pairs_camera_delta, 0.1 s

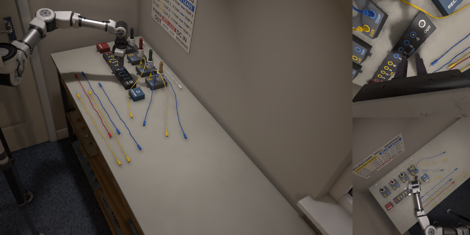R -309 -296 1837, -12 71 70, -12 69 -72, 21. Base. Camera 2047, 10 -72 -69

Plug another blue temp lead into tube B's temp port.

position x=-6 y=+8 z=-7 rotation rx=+0.4 ry=+0.5 rz=+9.3 | base forward=+0 left=+0 turn_left=+0.0
